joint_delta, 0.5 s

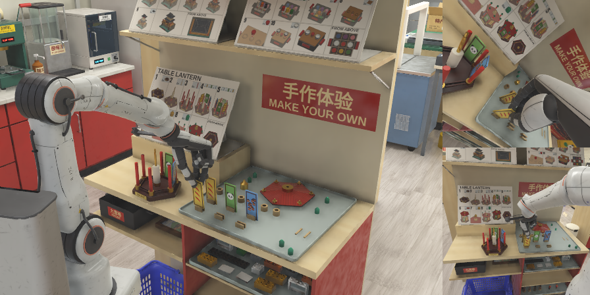R joints 13 -10 128 -47 38 24, 508 -180 123, -12 -23 -97, 90 -43 -1, 0, tips 21 57 176, 34 78 178, 9 78 178, -14 57 88, -30 57 79. Torso joints 453. Base. Camera -814 -572 831, 90 21 -39, 22 -97 0

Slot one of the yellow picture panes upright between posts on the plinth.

R499482484520535455500t501510497i499496499m500496498r499502492l500502494 B500500500
